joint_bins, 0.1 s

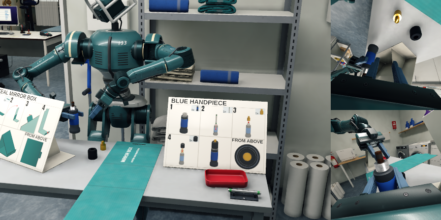R joints 33 58 -68 110 14 21 -143, 433 -83 147, 43 90 0, 90 -43 0, 42. L joints 96 36 -109 104 -75 36 -19, 466 7 172, 11 -63 -77, 98 20 -1, 36. Torso joints 467. Base. Camera 2028 553 745, -94 -13 -32, -14 99 1

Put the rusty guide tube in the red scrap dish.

128 128 128 128 128 128 128 73 106 129 149 119 153 135 84 83 128 128 128 128
